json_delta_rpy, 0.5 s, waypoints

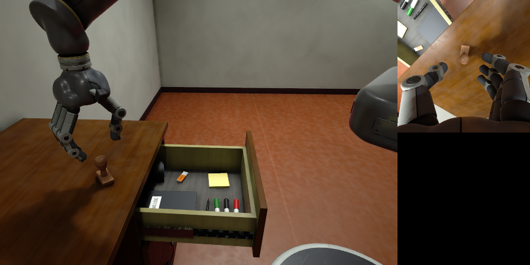R 604 456 321, 0 0 -100, 0 100 0, 74, tips 0 -50 176, 30 47 178, 0 47 178, -30 47 178. Camera 56 619 626, 64 -59 -49, -69 -73 -2

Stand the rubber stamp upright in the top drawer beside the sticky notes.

{"arm": {"position": {"x": 0.5, "y": 0.5, "z": -51.4}, "grip": 0.22, "thumb": {"thumb_x": 0.0, "thumb_y": 21.3, "thumb_z": 0.1}, "index": {"index_x": 0.0, "index_y": -22.1, "index_z": 0.1}, "middle": {"middle_x": 0.0, "middle_y": -22.1, "middle_z": 0.1}, "ring": {"ring_x": 0.0, "ring_y": -22.1, "ring_z": 0.1}}}
